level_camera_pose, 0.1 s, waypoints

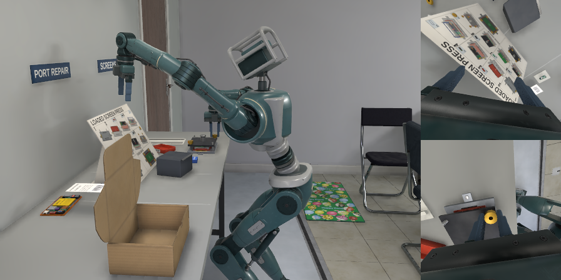R 18 443 1983, -1 100 0, 100 1 -6, 26. L -341 172 1508, -11 99 6, 42 10 -90, 110. Base. Camera 504, 0 23 97, 100 1 0
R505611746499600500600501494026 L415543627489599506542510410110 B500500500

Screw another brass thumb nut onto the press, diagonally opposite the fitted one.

R505611745499600501600501491033
